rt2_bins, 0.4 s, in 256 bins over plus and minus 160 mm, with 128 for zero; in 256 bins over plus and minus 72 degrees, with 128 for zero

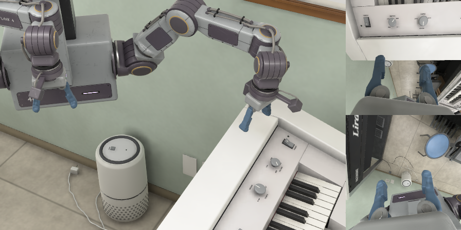R 311 -1 1219, 0 0 -100, 0 -100 0, 72. L 341 484 1130, -12 -9 -99, 58 -81 0, 72. Base. Camera 1362 149 2034, -76 9 -64, 14 99 -2

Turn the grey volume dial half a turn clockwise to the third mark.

0 128 128 128 128 128 128 0 128 165 83 127 135 156 0 128 128 128
